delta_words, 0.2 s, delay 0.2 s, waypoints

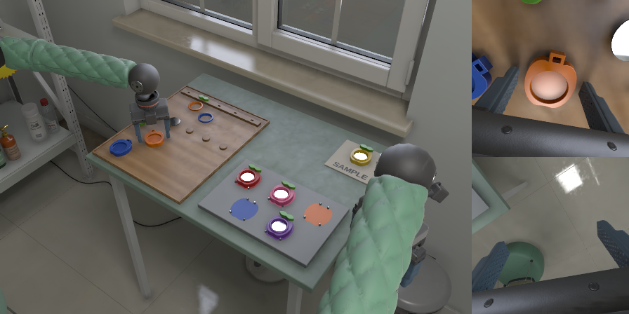R 241 726 529, 0 100 0, 57 0 -82, 110. L -278 968 1171, 0 100 0, 97 0 23, 76. Camera 995, -2 67 74, 100 2 0

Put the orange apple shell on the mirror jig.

R right 0 cw 1 L up 1 close 21
